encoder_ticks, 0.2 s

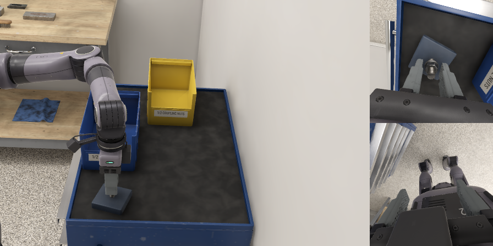R joints 129 0 -78 85 -51 102 -86, 275 50 245, 0 0 -100, 0 -100 0, 94. L joints 106 43 -101 75 -79 93 -102, 530 305 59, 0 0 -100, -72 69 0, 33. Torso joints 370. Camera 1236 -267 858, -54 63 -55, 73 68 7
3514,2043,1161,3016,1464,3210,1070,94,3252,2534,898,2902,1152,3101,885,33,370

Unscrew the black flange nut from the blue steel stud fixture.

3513,2043,1160,3018,1464,3209,1071,94,3247,2534,903,2900,1149,3103,554,0,371
